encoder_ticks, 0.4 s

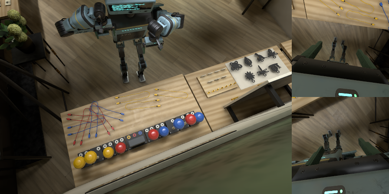R joints 161 48 -78 113 140 -115 81, 294 -217 1262, 0 0 -100, 0 -100 0, 110. L joints 150 13 -84 66 -63 115 -120, 493 76 1264, 0 0 -100, 0 -100 0, 110. Torso joints 410. Base. Camera 1155 -183 2208, -33 13 -94, 25 97 5
3880,2592,1166,3335,3642,739,2967,110,3757,2200,1098,2796,1326,3358,687,110,410,0,0,2048

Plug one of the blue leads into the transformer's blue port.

3877,2586,1163,3329,3637,738,2964,110,3755,2199,1096,2787,1323,3359,678,110,410,31,9,2048
